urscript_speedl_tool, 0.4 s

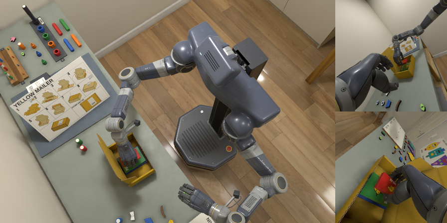R -260 1397 266, -14 99 -10, 52 -1 -85, 50, tips 16 14 124, 21 78 126, 4 79 126, -12 77 121, -27 75 110. L 29 1260 87, -48 82 31, 69 57 -45, 49, tips 14 -15 124, 21 -79 125, 4 -79 125, -13 -79 122, -27 -82 110. Base. Camera 2372, -5 94 34, 100 5 0

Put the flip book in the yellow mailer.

speedl(in_tool([0.013, -0.004, 0.081, 0.00, 0.00, 0.00]), a=5) # right
rq_move(162) # right
set_thumb([0.000, 0.000, 0.000]) # right
set_index([0.000, 0.000, 0.000]) # right
set_middle([0.000, 0.000, 0.000]) # right
set_ring([0.000, 0.000, 0.000]) # right
set_little([0.000, 0.000, 0.000]) # right
speedl(in_tool([0.000, 0.000, 0.000, 0.00, 0.00, 0.00]), a=5) # left
rq_move(123) # left
set_thumb([0.000, 0.000, 0.000]) # left
set_index([0.000, 0.000, 0.000]) # left
set_middle([0.000, 0.000, 0.000]) # left
set_ring([0.000, 0.000, 0.000]) # left
set_little([0.000, 0.000, 0.000]) # left
set_base([0.000, 0.000, 0.000])
